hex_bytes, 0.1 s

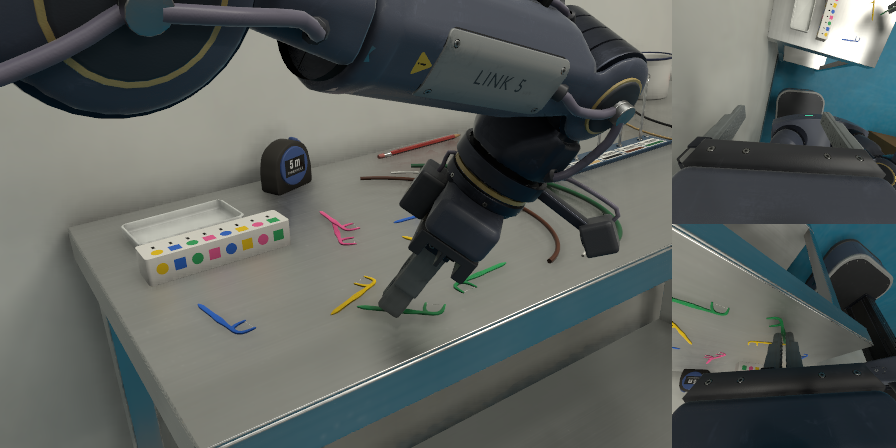R 35 265 466, -53 83 19, -31 2 -95, 5. L -460 -87 537, 13 99 11, 65 0 -76, 110. Camera 1089, -2 39 92, 100 6 0

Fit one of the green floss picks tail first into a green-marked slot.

75078F7F689E8F7713FFF800800800800800800000
